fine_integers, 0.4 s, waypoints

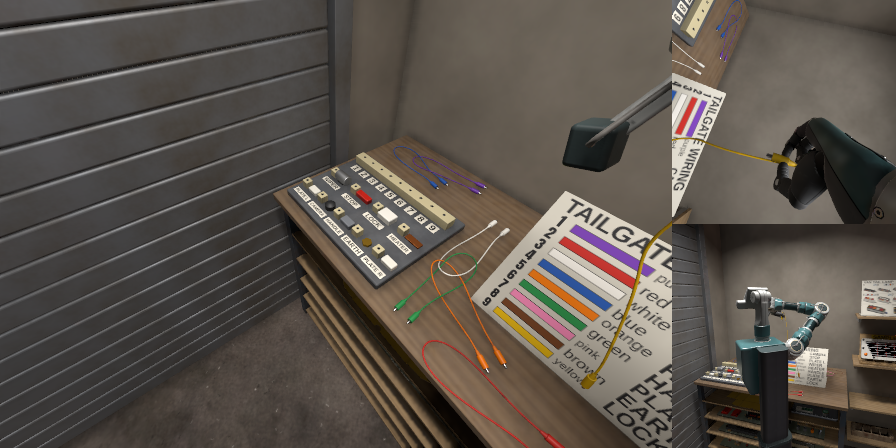R 431 -274 1384, 16 -88 -46, 98 18 0, 1, tips 17 34 107, 18 56 108, 6 45 62, -10 43 55, -22 42 51. Base. Head 13 47. Camera 133 13 1480, 66 15 -74, 22 -97 0
43128,-27360,138420,13842,16560,-8461,133,1688,3430,10675,1846,5593,10830,645,4533,6246,-1012,4296,5537,-2212,4228,5053,0,0,0,2266,8265

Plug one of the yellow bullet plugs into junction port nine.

42669,-27458,138481,13858,16532,-8433,0,1840,4372,10238,1966,4772,10386,645,4536,6240,-1061,4229,5593,-2173,4227,5049,2057,531,653,2267,8265
